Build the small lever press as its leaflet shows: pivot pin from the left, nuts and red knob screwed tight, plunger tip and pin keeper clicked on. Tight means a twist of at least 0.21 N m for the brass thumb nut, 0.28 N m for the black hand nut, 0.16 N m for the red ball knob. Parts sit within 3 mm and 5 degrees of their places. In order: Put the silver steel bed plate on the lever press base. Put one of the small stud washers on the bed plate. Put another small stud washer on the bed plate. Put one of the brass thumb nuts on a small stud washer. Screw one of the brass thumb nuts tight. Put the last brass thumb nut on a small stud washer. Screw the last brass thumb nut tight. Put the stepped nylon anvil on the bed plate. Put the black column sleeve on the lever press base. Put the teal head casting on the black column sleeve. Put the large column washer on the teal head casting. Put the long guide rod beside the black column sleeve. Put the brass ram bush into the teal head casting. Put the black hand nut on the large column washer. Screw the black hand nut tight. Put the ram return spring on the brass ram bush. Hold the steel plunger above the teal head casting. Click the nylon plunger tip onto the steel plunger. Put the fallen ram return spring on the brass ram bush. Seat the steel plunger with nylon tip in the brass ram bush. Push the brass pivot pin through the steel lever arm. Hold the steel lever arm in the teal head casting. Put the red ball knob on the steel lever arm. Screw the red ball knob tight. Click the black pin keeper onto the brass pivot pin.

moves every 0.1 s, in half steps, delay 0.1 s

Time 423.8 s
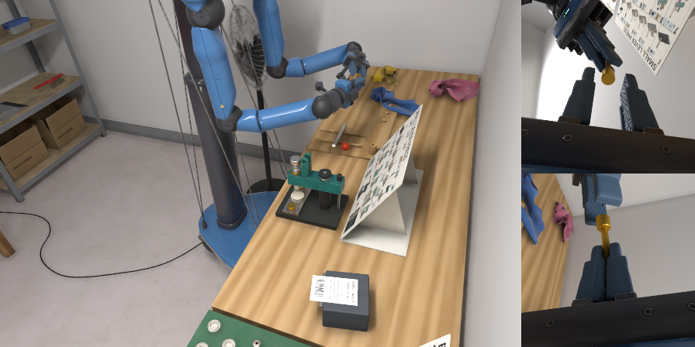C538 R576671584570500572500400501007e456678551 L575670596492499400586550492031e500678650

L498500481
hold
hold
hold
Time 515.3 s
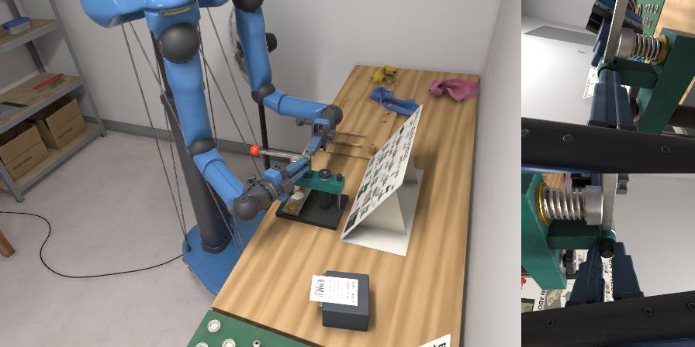C538 R516687489575490565477403512015e432686520 L521687503458500409500600500000e485686609

hold
L500500500
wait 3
R500500500500500500500
hold
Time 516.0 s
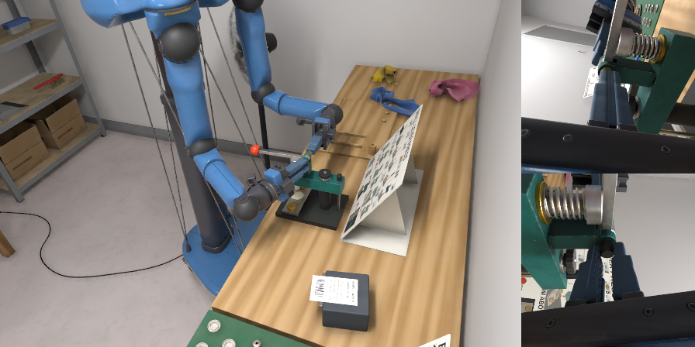C538 R516687489575490565477403512015e433686520 L521688504458500409500600500000e484686609

hold
hold
R498500499500500500510
hold
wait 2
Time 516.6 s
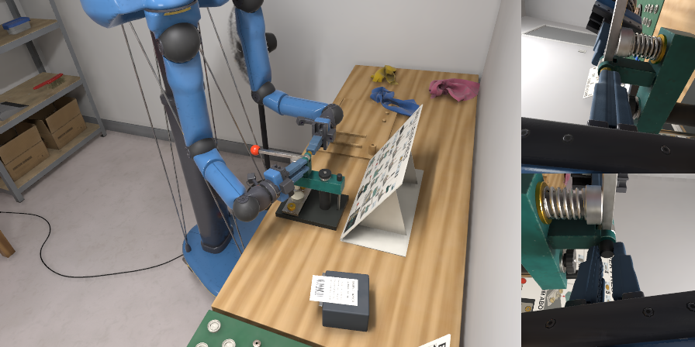C538 R516687489575490565477403512016e433686520 L521688504458500409500600500000e484686609

hold
hold
R497500496 L503500504
R488500488 L508500515
R475502474499504502500 L516502532504498497500
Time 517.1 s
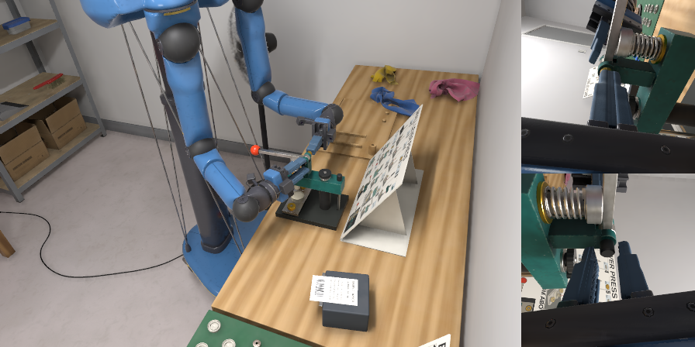C538 R515687488575490565477403512025e433686520 L521688505458500409500600500000e484686609

R460502458496510505500 L526508557513496491500
R447500443488518512500 L537516580526496484500
R440496427479530521500 L544524597540494477500
R435494413473540529500 L549532606550492471500
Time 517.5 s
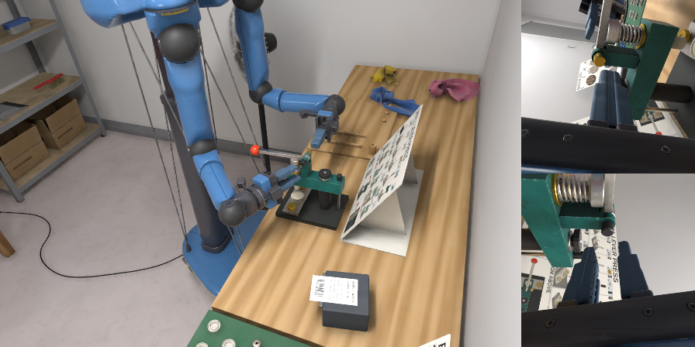C538 R507688479580497559483403518025e434686520 L527690517461512409507599510000e482686612

R433492405467548535500 L553540610554492466500
R432492402466552537500 L552544612557492465500
R430490402465552536500 L552548612557492465500
R426488400464552538500 L554552613554492466500
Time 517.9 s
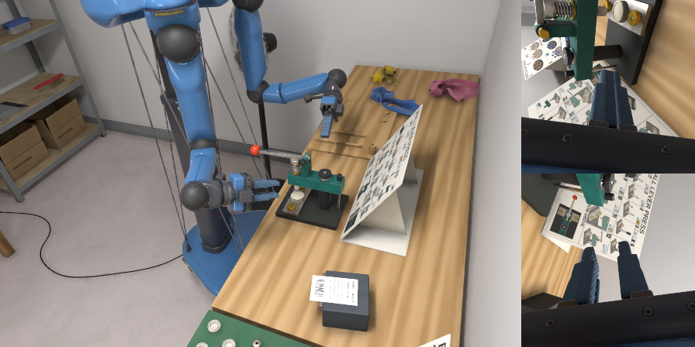C538 R492686459592528526516410540025e435686522 L538698541474555420527583548000e479686613

R423486398464554538500 L554556613554492466500
R423484398464554538500 L552558612554492466500
R420484399464554538500 L551560611553492468500
R416482397464554538500 L550562609551492467500
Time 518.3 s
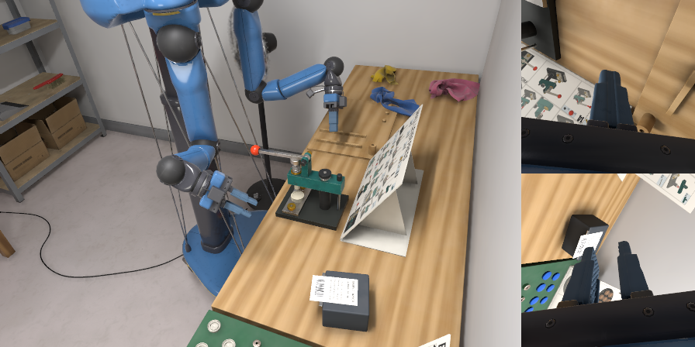C538 R476683436581554479557433547025e436686521 L549710566497585448540549578000e477686614

R416478399464554538500 L549560601548492470500
R412476402464554538500 L541550589542494474500
R413476404462554537500 L529536563532496480500
R414474407462554537500 L517522537520498487500
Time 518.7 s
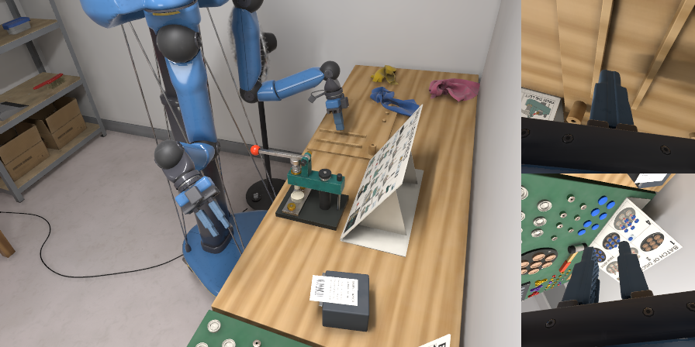C538 R457679414547561436588465531025e436686519 L559723588518596480541511591000e472686615

R416472412465552536500 L507510517510498494500
R428474428469544532500
R451480450478530523500
R471486468486518515500
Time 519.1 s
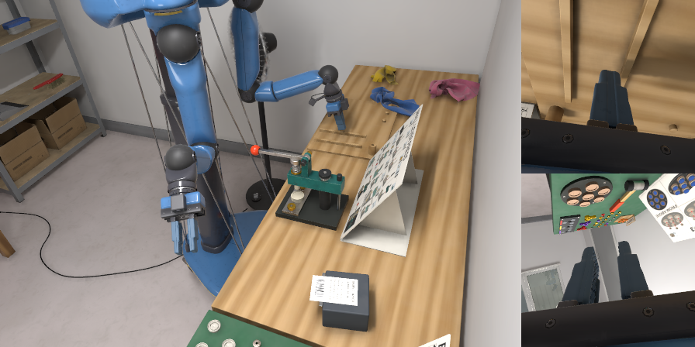C538 R440674395504548412600494501025e435686516 L561726593524597490540500592000e470685615

hold
hold
hold
hold
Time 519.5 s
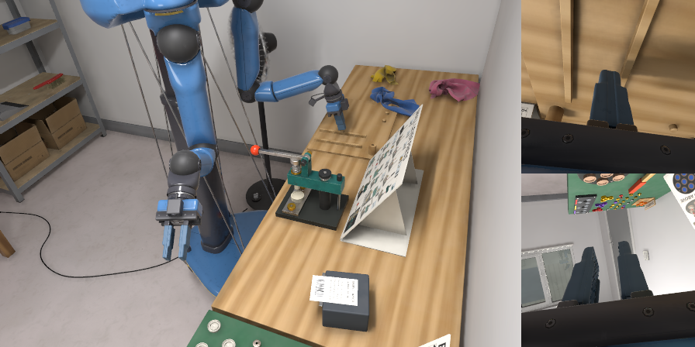C538 R436672391494543410600500494025e435686514 L561726593524597490540500592000e470685615

R498500499 L502512501500502500500
L504526502
L504534502
L502536501500502500500
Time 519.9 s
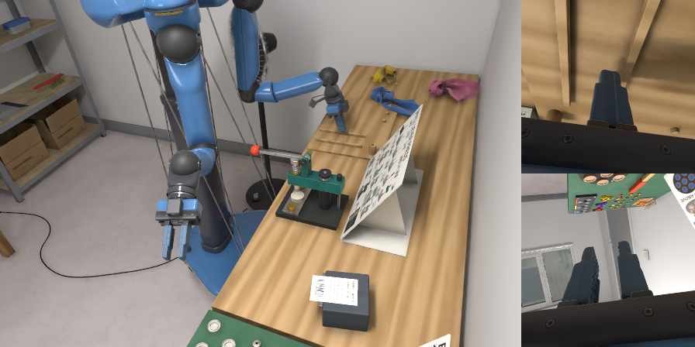C538 R436672391494543410600500494025e435686514 L561729593524597490541500591000e470685615

L504524506
L507512512
L514504518
L520500523
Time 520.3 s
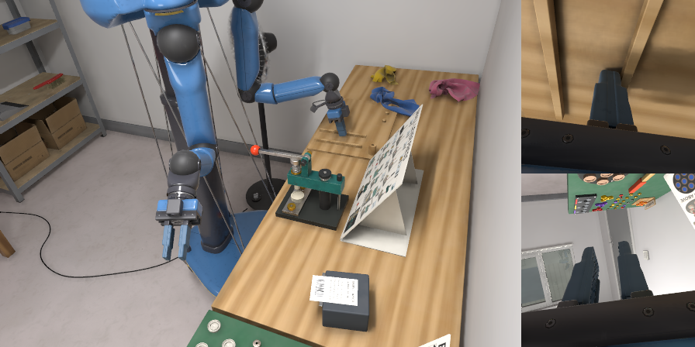C538 R436672391494542410600500494025e435686514 L562734594523597489541500591000e470685615

L524498525
R502498501 L524498525
L525498526
L525498526
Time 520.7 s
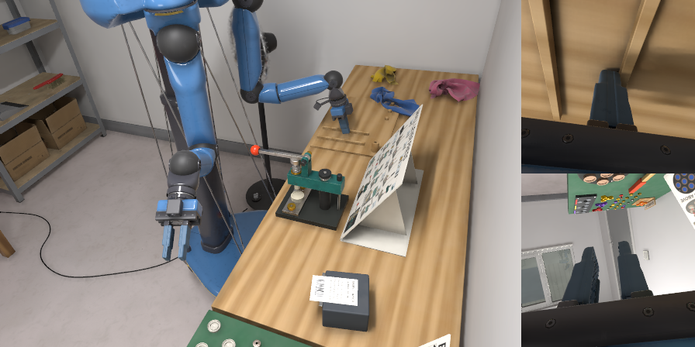C538 R436672391494543410600500494025e435686514 L567734599523597489541500591000e474686614

L524500525
L524500525
L524500525
L524500525
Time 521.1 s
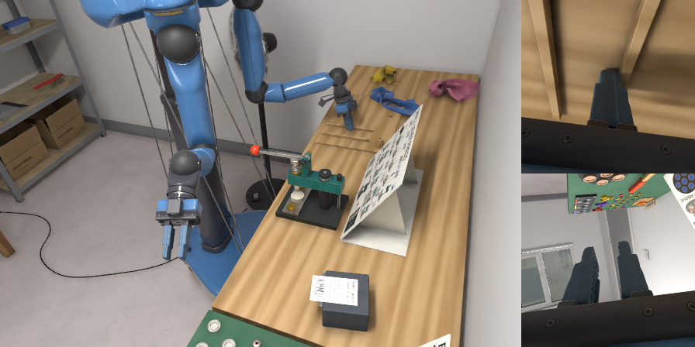C538 R436672391494543410600500494025e435686514 L572734605523597489541500591000e479686613

L526500524
L525498526
L525498526
L524500525
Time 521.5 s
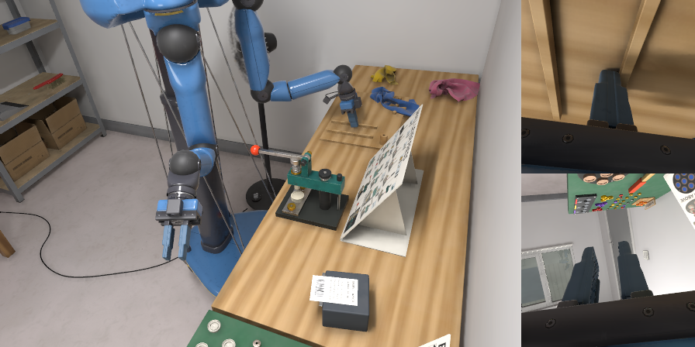C538 R436672391494543410600500494025e435686514 L577734610523597489541500591000e484686613

L524500525
L522498524
L521498521
L517500515
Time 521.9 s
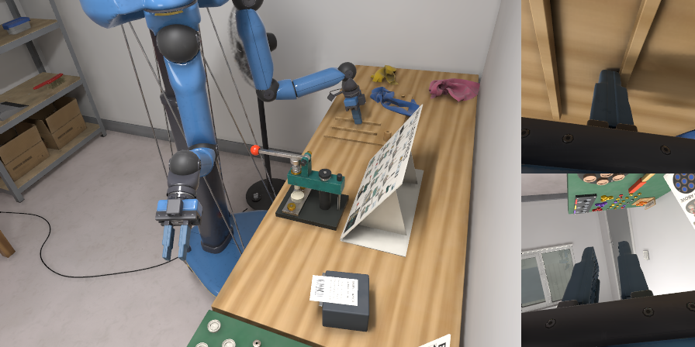C538 R436672391494543410600500494025e435686514 L582734616523597489541500591000e490685614

L509500509
hold
hold
L498496495
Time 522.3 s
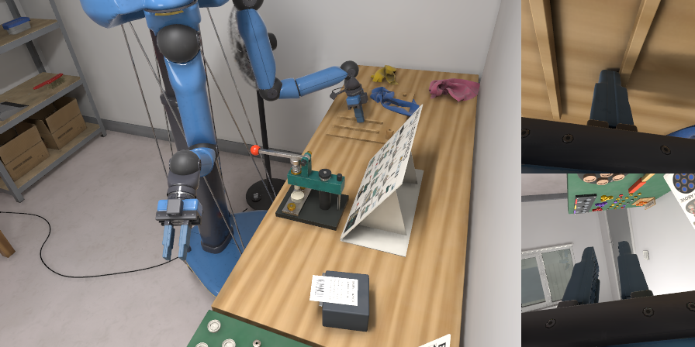C538 R436672391494543410600500494025e435686514 L585734618523597489541500591000e492685615

L494492488
L491476487498500495500
L489462486495500491500
L491458487494500490500
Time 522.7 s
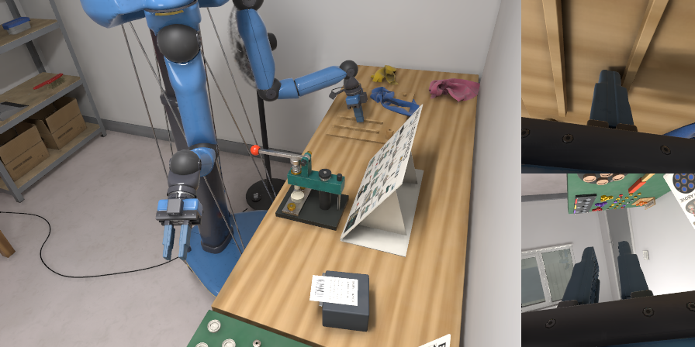C538 R436672391494542410600500494025e435686514 L584732616525596489541500591000e490685614

L494462490495500491500
L497476496
L500494500499502497500
hold
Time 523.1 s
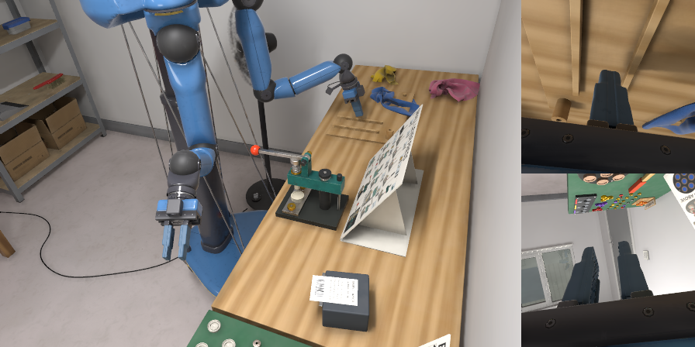C538 R436672391494542410600500494025e435686514 L582724614531594486541500591000e486686614

L500500500
R500500500500502500540 L500496500500498500540
R500500500500502500540 L501484498499496497540
R500500500500500500540 L502470496497496492540
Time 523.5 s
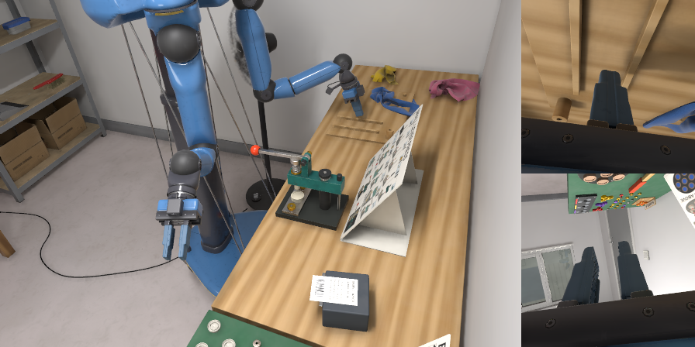C538 R436672391494542410600500493025e435686514 L582724614532594486541500591000e486686614

R498500499500500500540 L503450495494494486540
R497500501500500500540 L505430494492490480540
R497500501500500500538 L506422492491488478540
L504422491491488478540
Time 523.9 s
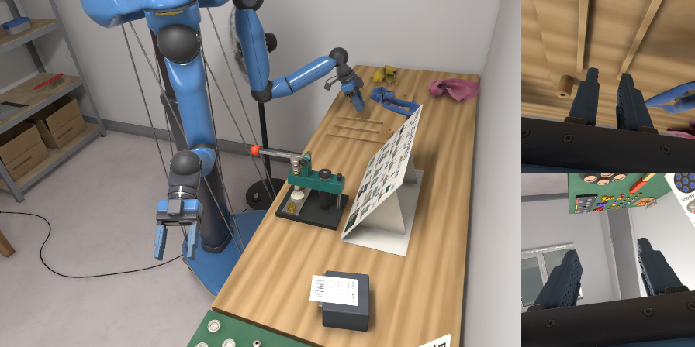C538 R436672391494542410600500493065e435686514 L583713613542589484537499593031e483686614

L504422491493488479540
R500500500500498500500 L506426492493490479534
L505442494493492483500
L502460496496494489500
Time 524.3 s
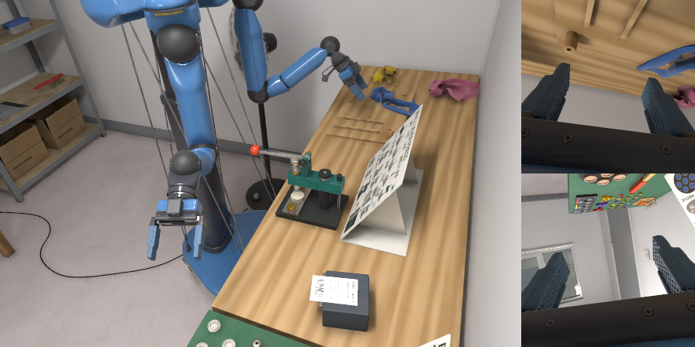C538 R436673391494542410600500493094e435686514 L584696611558580484528499596089e480686613

L501480498498498495500
L500494500
hold
hold
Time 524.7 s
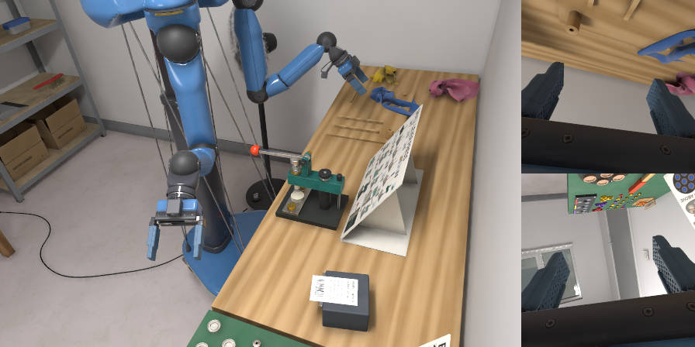C538 R436673391494542410600500494094e435686514 L584690611562577483526500597094e480686613

hold
L495500482497506501460
L489500459495514502460
L479502430490524502460
L467502404485532504460
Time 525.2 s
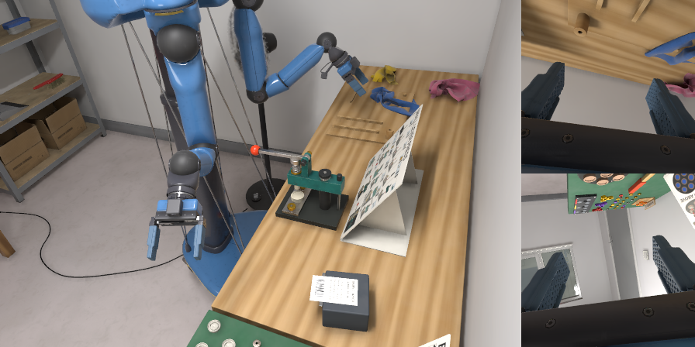C538 R436673391494542410600500494094e435686514 L583690606561577479530502595085e479686613

R501500498 L453500391480538504460
L444500386478542505460
L435502386477542507460
L428502392477540507460
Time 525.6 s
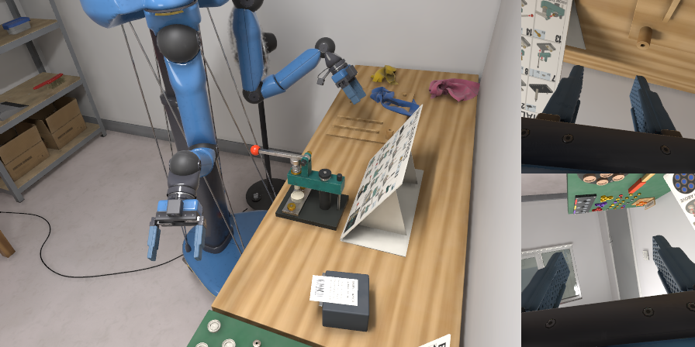C538 R436673391494542410600500494094e435686514 L574691583549574454555515582050e475686613

L419500396477540507465
L414498403474540507500
L406498410473538509500
L400498418472536511500
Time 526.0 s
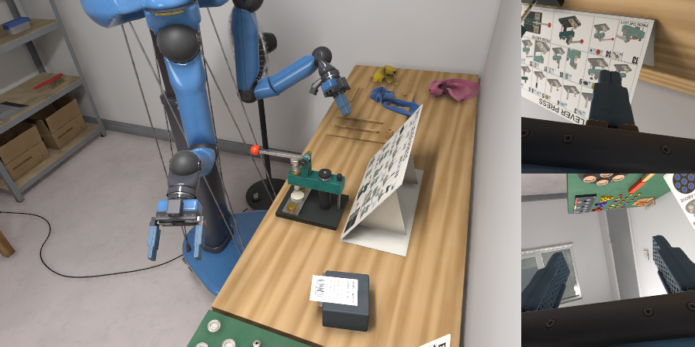C538 R436673391494542410600500494094e435686514 L557691560528565430575531559000e469685615

L394498424470536512500
L389498431470536512500
L384498442469534514500
L380498451467534517500
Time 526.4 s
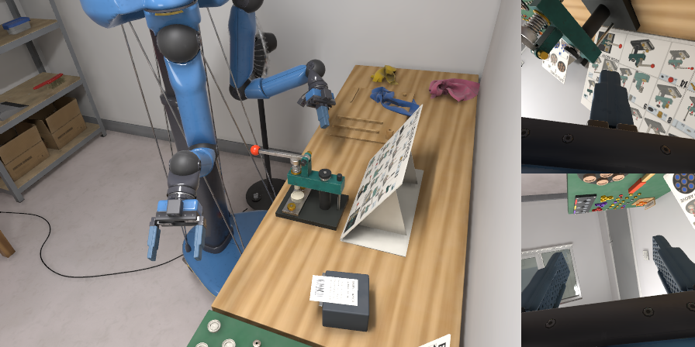C538 R436673391494542410600500494094e435686514 L534691542502550413584547529000e461684620

L377496460466532519500
L376494471467530522500
L377494483467528526500
L382496487467526526500
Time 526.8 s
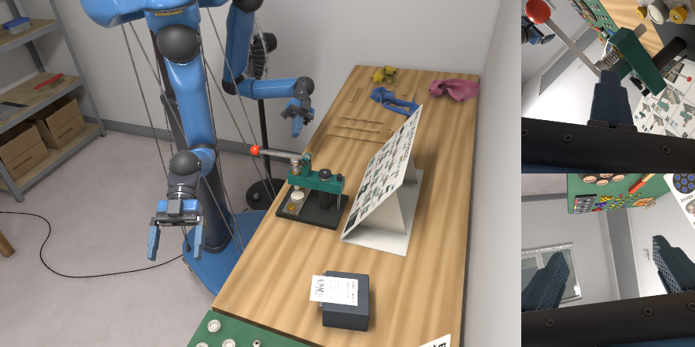C538 R436673391494542410600500494094e435686514 L508690533475526407579561496000e454681628

L401496483473520523500
L425496477483512516500
L452498475491506509500
L476500477
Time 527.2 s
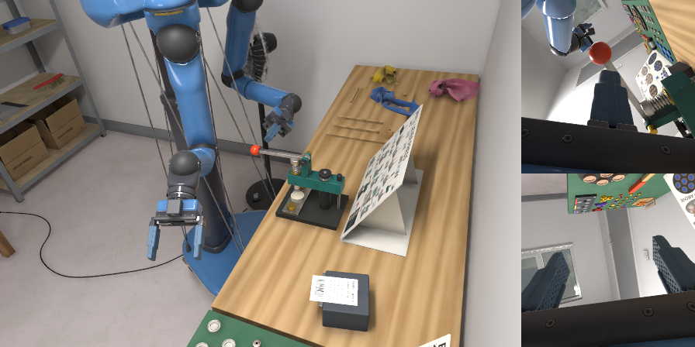C538 R436673391494542410600500494094e435686514 L486689528460502409566570473000e454679639

L492500485499502502500
hold
hold
hold
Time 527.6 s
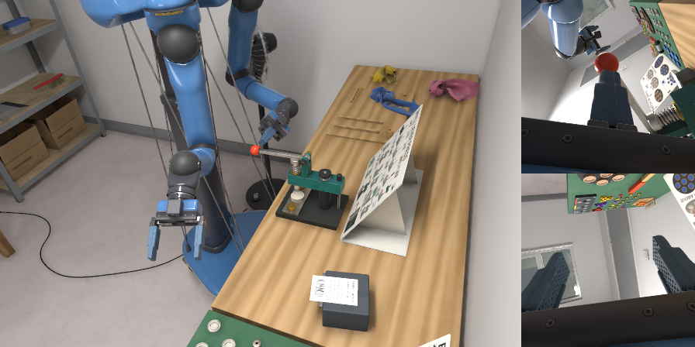C538 R436673391494543410600500494094e435686514 L483689525458500409564571471000e458679640

L495500493
L491498482
L490498475
L488498474
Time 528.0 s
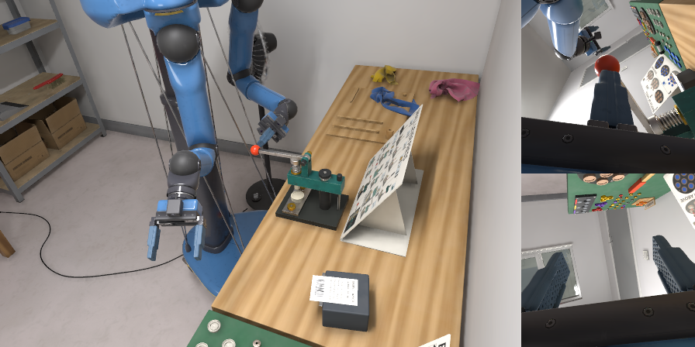C538 R436673391494542410600500494094e435686514 L482689523458500409564571470000e459679640

L489498481
L494500490
L496500494
L498500495
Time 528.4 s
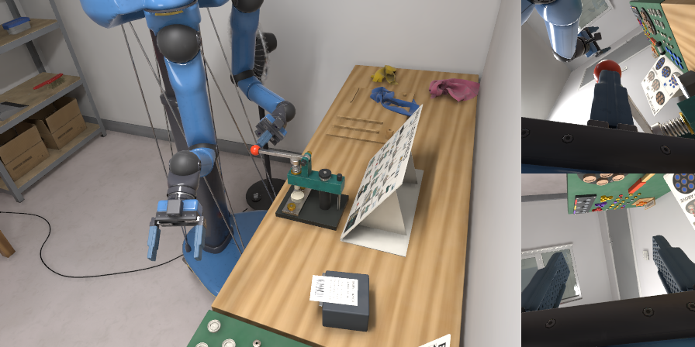C538 R436673391494542410600500494094e435686514 L480689519458500409564571470000e463680640

L498500495
L498500495
hold
hold
